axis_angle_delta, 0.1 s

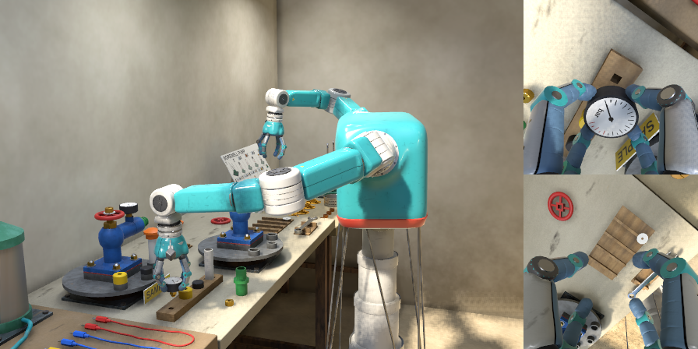R 387 -377 274, 14 1 -99, -91 39 -12, 65, tips 0 -39 123, 38 0 123, 0 40 124, -39 0 123. L 524 460 79, 0 -1 -100, 47 88 -1, 45, tips 0 29 122, 29 0 122, 0 -29 122, -30 0 122. Base. Camera 101 1750 605, 15 -97 -19, -99 -15 -2

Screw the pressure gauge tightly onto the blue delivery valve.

right position: 0.0 -0.1 0.0; thumb: 0.0 0.0 0.0; index: 0.0 0.0 0.0; middle: 0.0 0.0 0.0; ring: 0.0 0.0 0.0
left position: -1.0 -4.6 2.9; rotation: 0.44 0.90 0.02 0.1; gripper: 3.0; thumb: 0.0 -2.0 -0.9; index: -2.8 0.0 -1.3; middle: 0.0 3.0 -1.4; ring: 3.0 0.0 -1.4
base: 0.0 0.0 0.0
